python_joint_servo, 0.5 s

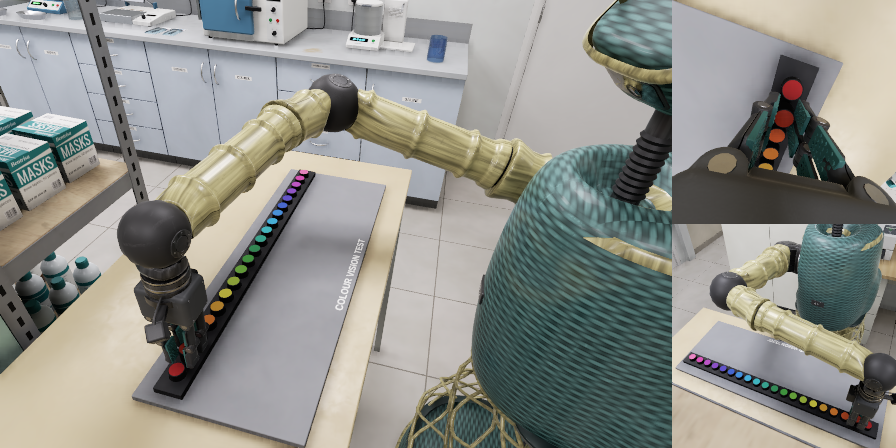R joints 106 -2 85 83 106 87 -9, 651 309 913, 1 -1 -100, 100 7 1, 22. Torso joints 472. Camera 315 646 1486, 22 -77 -60, -95 -31 4
arm.servo_j([1.851, -0.043, 1.491, 1.452, 1.848, 1.524, -0.164])
arm.gripper.move(0.022)
torso.move(0.472)

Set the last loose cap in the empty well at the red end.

arm.servo_j([1.842, -0.043, 1.482, 1.457, 1.840, 1.515, -0.162])
arm.gripper.move(0.000)
